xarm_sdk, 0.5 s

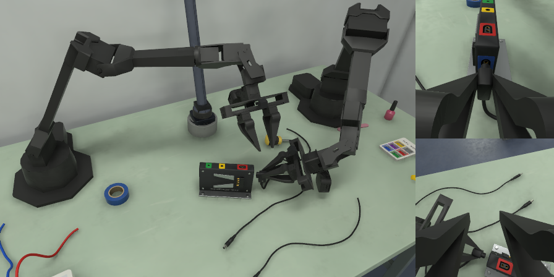R 344 19 201, 65 1 -76, -4 -100 -5, 29. L 321 56 70, -37 -78 -51, -90 43 0, 13. Camera 778 -288 646, -71 28 -64, 36 93 1
right.set_servo_cartesian([344.5, 18.6, 200.7, -176.0, -40.4, -5.2])
right.set_gripper_position(373)
left.set_servo_cartesian([320.6, 56.5, 70.0, -179.9, -59.6, -115.4])
left.set_gripper_position(165)

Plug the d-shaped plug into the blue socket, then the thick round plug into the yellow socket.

right.set_servo_cartesian([344.4, 18.6, 201.1, -175.9, -40.4, -5.2])
left.set_servo_cartesian([319.7, 53.9, 68.8, -179.8, -59.4, -115.5])
left.set_gripper_position(36)
